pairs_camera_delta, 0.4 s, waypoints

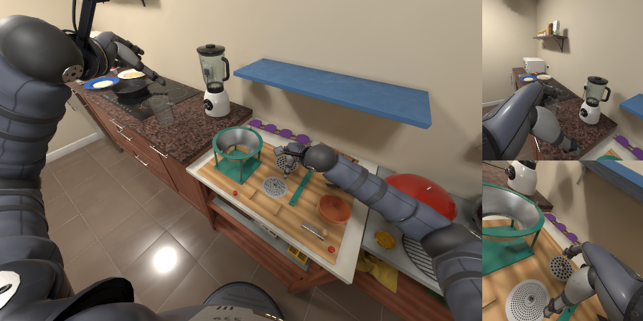R 175 9 634, -14 53 83, 13 -82 55, 96, tips 15 -12 123, 23 106 124, 6 106 125, -10 40 66, -21 39 60. L -233 -238 407, 40 -5 92, 62 75 -23, 96, tips 15 12 123, 21 -106 124, 4 -106 125, -13 -107 122, -28 -104 102. Base. Camera 1483, 0 -69 -73

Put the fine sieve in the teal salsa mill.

R: position x=+4 y=+26 z=-2 rotation rx=-8.4 ry=+1.7 rz=+7.6 thumb thumb_x=+0 thumb_y=+0 thumb_z=+0 index index_x=+0 index_y=+0 index_z=+0 ring ring_x=+0 ring_y=+0 ring_z=+0 little little_x=+0 little_y=+0 little_z=+0 | L: position x=+0 y=+0 z=+0 | base forward=+0 left=+0 turn_left=+0.0
